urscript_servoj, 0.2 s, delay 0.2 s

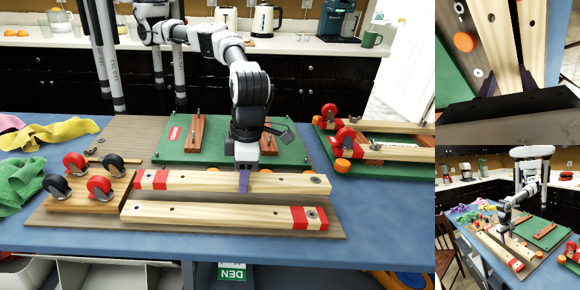R joints -13 94 101 42 80 86 -83, 934 -86 869, 0 0 -100, 82 -57 0, 48. Torso joints 615. Base. Camera 1288 -400 1263, -70 47 -54, 55 83 2
servoj([-0.2323, 1.6378, 1.7579, 0.7271, 1.3904, 1.4940, -1.4428])
rq_move(145)
set_torso([0.615])
set_base([0.000, 0.000, 0.0000])

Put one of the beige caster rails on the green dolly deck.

servoj([-0.4337, 1.7437, 1.7142, 1.0509, 1.3512, 1.5311, -1.5614])
rq_move(168)
